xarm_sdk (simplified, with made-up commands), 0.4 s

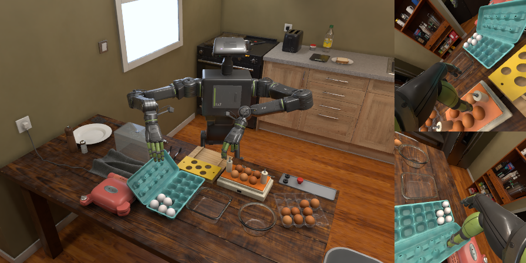R 523 -351 1056, 0 1 -100, 96 30 0, 96, tips 15 -12 123, 21 106 124, 4 106 125, -13 107 122, -28 104 102. L 401 1 967, 10 0 -100, -78 62 -8, 86, tips 15 4 125, 24 -97 126, 6 -97 126, -10 -40 66, -22 -39 60. Base. Camera 1745 -165 1910, -86 0 -52, -1 100 1
right.set_servo_cartesian([523.0, -351.4, 1055.7, 179.8, -0.5, 107.2])
right.set_gripper_position(850)
right.move_thumb(14.9, -12.0, 123.1)
right.move_index(21.1, 105.7, 124.2)
right.move_middle(4.0, 106.3, 125.3)
right.move_ring(-12.5, 106.7, 121.6)
right.move_little(-28.1, 104.4, 102.2)
left.set_servo_cartesian([400.8, 1.1, 966.8, -175.6, 3.4, -127.9])
left.set_gripper_position(764)
left.move_thumb(15.3, 4.2, 124.5)
left.move_index(24.2, -97.1, 126.0)
left.move_middle(6.2, -97.0, 125.7)
left.move_ring(-9.6, -40.1, 66.1)
left.move_little(-21.6, -38.7, 59.7)
base.move(0.0, 0.0, 0.0)

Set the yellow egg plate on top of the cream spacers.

right.set_servo_cartesian([523.0, -351.4, 1055.5, 179.8, -0.5, 107.2])
left.set_servo_cartesian([367.1, -55.4, 965.9, -177.3, 2.3, -144.5])
left.move_thumb(15.3, 4.1, 124.6)
left.move_index(24.2, -97.3, 125.9)
left.move_middle(6.1, -97.2, 125.7)
left.move_ring(-9.7, -40.2, 65.8)
left.move_little(-21.1, -39.5, 59.0)
base.move(0.1, 0.0, 0.0)
